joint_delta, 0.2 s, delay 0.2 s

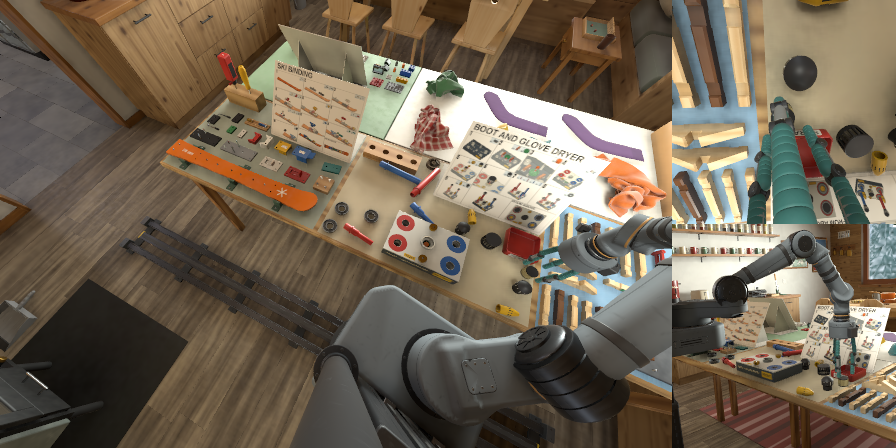R joints 49 -33 54 94 -10 37 102, 553 -231 58, 0 0 -100, -80 60 0, 58. Torso joints 814. Base. Camera -10 205 826, 35 25 -90, 58 -81 0

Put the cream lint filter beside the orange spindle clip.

R498504542491510461508500 B500500500
